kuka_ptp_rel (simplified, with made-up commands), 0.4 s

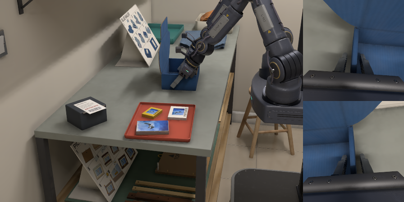R joints -34 38 -36 117 7 -5 -4, 532 -174 862, 60 1 -80, 2 -100 0, 33. L joints -58 53 -46 112 -5 0 34, 533 60 862, 61 1 -79, 2 -100 1, 33. Torso joints 465. Base. Camera 284 1783 1540, 19 -90 -40, -98 -19 -2

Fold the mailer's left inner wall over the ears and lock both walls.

R: PTP_REL {A1 -5.17, A2 2.72, A3 -5.01, A4 0.52, A5 1.89, A6 -1.52, A7 -0.36}
L: PTP_REL {A1 -4.46, A2 3.93, A3 -4.14, A4 -1.62, A5 0.70, A6 4.93, A7 -0.24}
